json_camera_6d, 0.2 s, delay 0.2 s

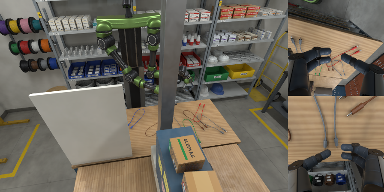R 242 114 1529, -1 70 72, -99 12 -12, 22, tips 0 -20 129, 12 19 130, -12 19 131. L 442 -51 1578, 10 90 43, 96 -21 21, 21, tips 0 20 129, 12 -19 131, -12 -19 131. Base. Camera 1113, -3 -78 -63
{"right": {"position": [0.242, 0.114, 1.529], "rotation": [0.170, 0.707, -0.687, -0.985, 0.116, -0.124], "gripper": 0.022, "thumb": [0.000, -0.020, 0.129], "index": [0.012, 0.019, 0.130], "middle": [-0.012, 0.019, 0.131]}, "left": {"position": [0.442, -0.051, 1.578], "rotation": [-0.278, -0.395, 0.876, 0.956, -0.205, 0.211], "gripper": 0.021, "thumb": [0.000, 0.020, 0.129], "index": [0.012, -0.019, 0.131], "middle": [-0.012, -0.019, 0.131]}, "base": [0.000, 0.000, 0.000]}

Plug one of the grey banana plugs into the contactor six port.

{"right": {"position": [0.241, 0.154, 1.560], "rotation": [0.187, 0.698, -0.692, -0.982, 0.131, -0.134], "gripper": 0.022, "thumb": [0.000, -0.020, 0.129], "index": [0.012, 0.019, 0.131], "middle": [-0.012, 0.019, 0.131]}, "left": {"position": [0.442, -0.051, 1.578], "rotation": [-0.278, -0.395, 0.876, 0.956, -0.206, 0.210], "gripper": 0.021, "thumb": [0.000, 0.020, 0.129], "index": [0.012, -0.019, 0.131], "middle": [-0.012, -0.019, 0.131]}, "base": [0.000, 0.000, 0.000]}
